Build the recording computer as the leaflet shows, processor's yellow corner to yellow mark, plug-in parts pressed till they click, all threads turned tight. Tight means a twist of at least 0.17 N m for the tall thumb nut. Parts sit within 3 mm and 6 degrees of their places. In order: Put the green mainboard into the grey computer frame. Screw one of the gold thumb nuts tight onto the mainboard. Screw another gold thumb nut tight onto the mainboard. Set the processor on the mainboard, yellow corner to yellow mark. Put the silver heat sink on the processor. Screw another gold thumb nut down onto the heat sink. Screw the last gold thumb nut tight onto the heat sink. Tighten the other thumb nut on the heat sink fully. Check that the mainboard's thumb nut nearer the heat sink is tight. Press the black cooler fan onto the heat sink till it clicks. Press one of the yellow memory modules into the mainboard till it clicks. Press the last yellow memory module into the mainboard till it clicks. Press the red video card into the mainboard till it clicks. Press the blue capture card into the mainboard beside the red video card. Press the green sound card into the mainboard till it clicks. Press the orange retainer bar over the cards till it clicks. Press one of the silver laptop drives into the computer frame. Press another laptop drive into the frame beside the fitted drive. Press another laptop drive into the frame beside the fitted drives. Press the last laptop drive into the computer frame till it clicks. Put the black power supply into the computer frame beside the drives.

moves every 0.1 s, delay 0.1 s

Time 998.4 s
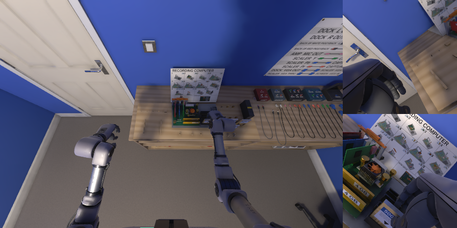C566 R574705333499600504489496599013t515534624i522563625m505561625r488543556l472540551e565653228 L420672296500600500503500400021t515471625i522435625m505436625r489460566l473463559e417649194 E500566

R502483499t500497500i500501500m500502500r500497507l501498506
R514481496t500496500i500503500m500504500r500499506l500499505
R528482493500501500500t500497500r500500504
R541487490500503500500l500500502
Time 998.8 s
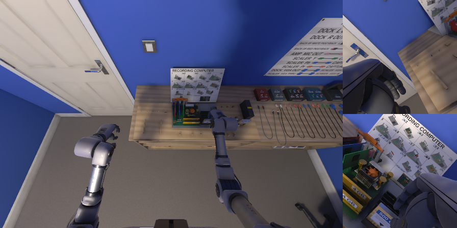C566 R576700332499600504489496599017t515531624i522563625m505563625r489540563l473538557e567653227 L420672296500600500503500400021t515471625i522435625m505436625r489460566l473463559e417649194 E500566

R547491489500503500500r500500501
R550493489500503500500r500500501
R552494488500503500500
R551494488500503500500
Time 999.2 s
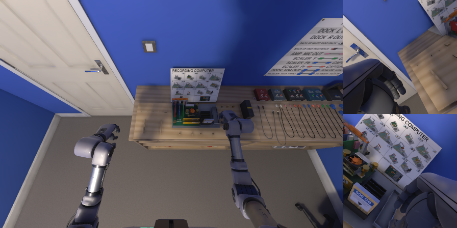C566 R596695328500600504493496600020t515529624i522564626m505565625r489540566l473538559e585650222 L420672296500600500503500400021t515471625i522435625m505436625r489460566l473463559e417649194 E500566

R550494488500503500500
R545497489500503500500
R535503491500503500500
R521509495
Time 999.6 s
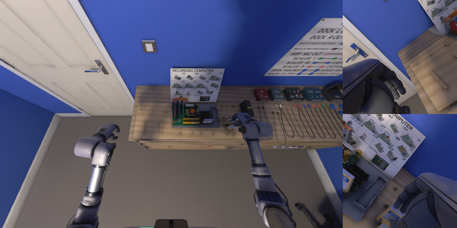C566 R616693323500600504498496600020t515529624i522564626m505565625r489540566l473538559e603643217 L420672296500600500503500400021t515471625i522435625m505436625r489460566l473463559e417649194 E500566

R509512498
R502508500
R500503500
hold
